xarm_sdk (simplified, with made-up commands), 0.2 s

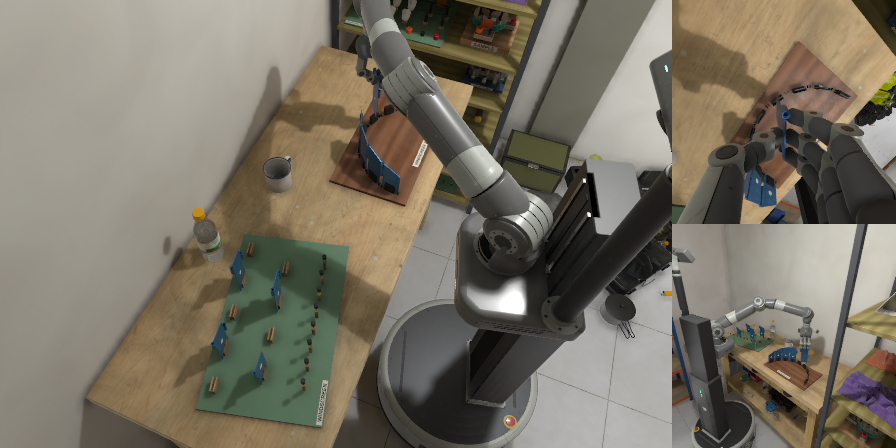R 433 -598 225, -11 -7 -99, -94 -33 13, 0, tips 0 -11 176, 30 11 178, 0 9 179, -30 9 178. Base. Camera 361 697 1338, 9 -55 -83, -99 -15 0
arm.set_servo_cartesian([433.1, -598.0, 225.1, 172.7, -1.5, -70.4])
arm.set_gripper_position(0)
arm.move_thumb(0.0, -11.0, 175.7)
arm.move_index(30.3, 10.7, 177.6)
arm.move_middle(0.0, 8.5, 178.6)
arm.move_ring(-30.3, 9.0, 177.8)
base.move(0.0, 0.0, 0.0)

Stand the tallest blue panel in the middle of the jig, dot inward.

arm.set_servo_cartesian([433.2, -597.4, 225.9, 172.6, -1.9, -61.4])
arm.move_thumb(0.0, 5.8, 167.8)
arm.move_index(30.3, 3.1, 174.6)
arm.move_middle(0.0, -2.2, 174.5)
arm.move_ring(-30.3, 1.0, 174.8)
base.move(0.1, 0.0, 0.0)
